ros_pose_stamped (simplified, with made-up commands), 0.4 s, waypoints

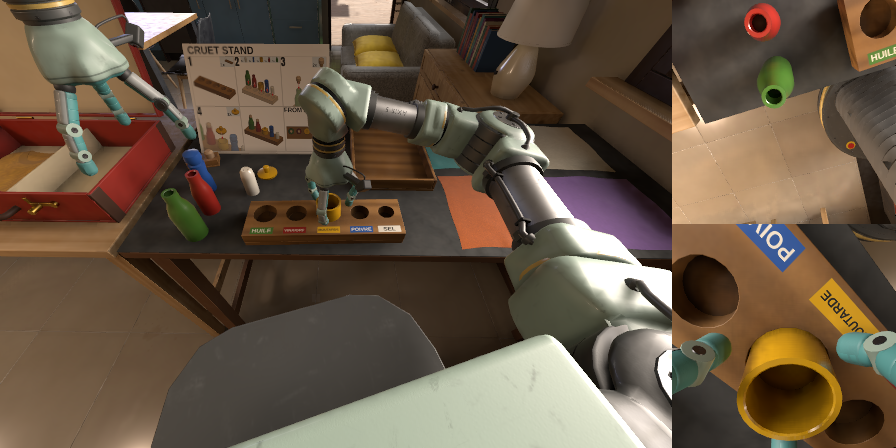R 487 -120 63, 0 0 -100, 0 100 0, 74, tips 0 -45 146, 39 22 147, -39 23 146. L 539 191 260, -1 0 -100, -9 -100 0, 142, tips 0 82 147, 71 -41 147, -71 -41 147. Base. Head -16 50. Camera 100 -21 477, 61 -18 -77, -28 -96 0
right_pose: {position: {x: 0.4873, y: -0.1195, z: 0.0629}, orientation: {x: 0.000, y: 1.000, z: 0.002, w: 0.002}}
right_gripper: {position: 0.0740}
right_thumb: {thumb_x: 0.0000, thumb_y: -0.0447, thumb_z: 0.1463}
right_index: {index_x: 0.0389, index_y: 0.0224, index_z: 0.1466}
right_middle: {middle_x: -0.0392, middle_y: 0.0228, middle_z: 0.1463}
left_pose: {position: {x: 0.5392, y: 0.1910, z: 0.2602}, orientation: {x: 0.999, y: -0.044, z: -0.003, w: 0.001}}
left_gripper: {position: 0.1421}
left_thumb: {thumb_x: 0.0000, thumb_y: 0.0820, thumb_z: 0.1466}
left_index: {index_x: 0.0711, index_y: -0.0410, index_z: 0.1465}
left_middle: {middle_x: -0.0711, middle_y: -0.0410, middle_z: 0.1465}
base: {forward: 0.0000, left: 0.0000, turn_left: 0.000}
head: {pan: -0.282, tilt: 0.876}

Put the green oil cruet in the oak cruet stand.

right_pose: {position: {x: 0.4857, y: -0.1295, z: 0.1165}, orientation: {x: 0.000, y: 1.000, z: 0.002, w: 0.002}}
right_gripper: {position: 0.0736}
right_thumb: {thumb_x: 0.0000, thumb_y: -0.0443, thumb_z: 0.1463}
right_index: {index_x: 0.0386, index_y: 0.0221, index_z: 0.1465}
right_middle: {middle_x: -0.0389, middle_y: 0.0227, middle_z: 0.1465}
left_pose: {position: {x: 0.5391, y: 0.1909, z: 0.2602}, orientation: {x: 0.999, y: -0.044, z: -0.003, w: 0.001}}
